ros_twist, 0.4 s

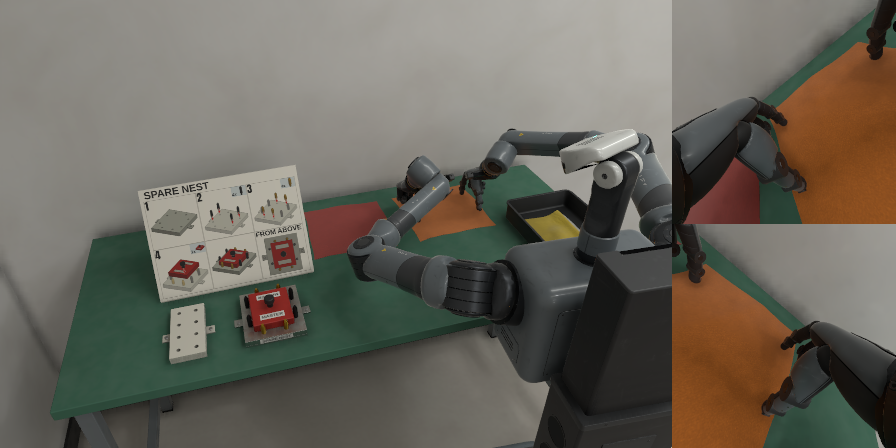R 718 -50 848, 0 0 -100, 100 8 0, 58, tips 17 -4 124, 28 97 125, 6 44 75, -13 40 66. L 703 152 848, -1 0 -100, -100 -10 1, 58, tips 16 4 124, 28 -96 125, 6 -44 75, -13 -40 67. Base. Camera -635 560 1778, 81 -10 -58, -16 -99 -6

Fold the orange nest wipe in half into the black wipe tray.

right_twist: {linear: {x: 0.000, y: -0.002, z: -0.028}, angular: {x: 0.00, y: 0.00, z: 0.00}}
right_gripper: {position: 0.058}
right_thumb: {thumb_x: 0.000, thumb_y: 0.000, thumb_z: 0.000}
right_index: {index_x: 0.000, index_y: 0.000, index_z: 0.000}
right_middle: {middle_x: 0.000, middle_y: 0.000, middle_z: 0.000}
right_ring: {ring_x: 0.000, ring_y: 0.000, ring_z: 0.000}
left_twist: {linear: {x: -0.002, y: 0.000, z: -0.028}, angular: {x: 0.00, y: 0.00, z: 0.00}}
left_gripper: {position: 0.058}
left_thumb: {thumb_x: 0.000, thumb_y: 0.000, thumb_z: 0.000}
left_index: {index_x: 0.000, index_y: 0.000, index_z: 0.000}
left_middle: {middle_x: 0.000, middle_y: 0.000, middle_z: 0.000}
left_ring: {ring_x: 0.000, ring_y: 0.000, ring_z: 0.000}
cmd_vel: {linear: {x: 0.000, y: 0.000}, angular: {z: 0.000}}
